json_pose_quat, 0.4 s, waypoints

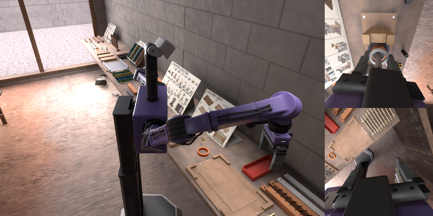R 485 -472 557, 0 0 -100, 0 -100 0, 94. L -35 825 143, 0 0 -100, -95 -31 0, 51. Base. Camera 122 -1078 1131, -1 85 -52, 100 1 -1
{"right": {"position": [0.485, -0.472, 0.557], "rotation": [0.000, -1.000, 0.000, 0.000], "gripper": 0.094}, "left": {"position": [-0.035, 0.825, 0.143], "rotation": [0.002, 0.808, -0.589, -0.001], "gripper": 0.051}, "base": [0.000, 0.000, 0.000]}

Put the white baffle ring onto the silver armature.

{"left": {"position": [-0.035, 0.826, 0.135], "gripper": 0.041}}
